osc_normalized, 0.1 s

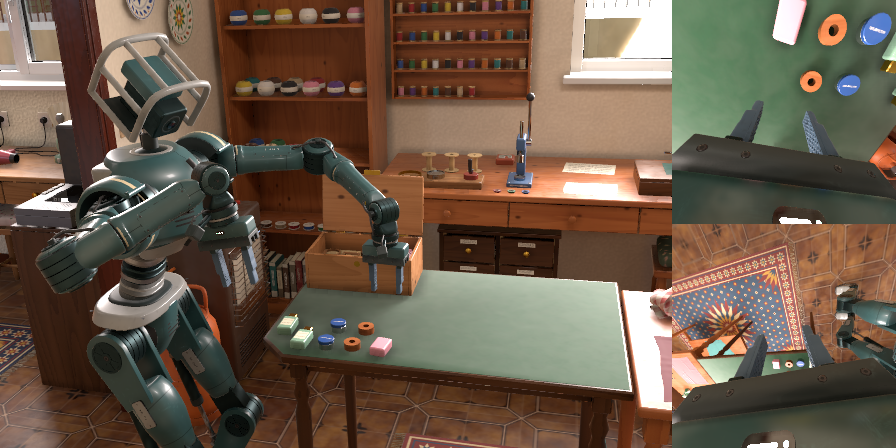R 377 -323 1132, 18 1 -98, -98 0 -18, 49. L 562 164 903, 0 0 -100, -99 10 0, 57. Base. Camera 959 -1574 1740, -27 90 -35, 96 27 -5

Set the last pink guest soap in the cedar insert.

[0.000, 0.000, 0.000, 0.000, 0.000, 0.000, 0.10, 0.006, -0.111, -0.053, 0.000, 0.002, -0.011, -0.03, 0.000, 0.000, 0.000]
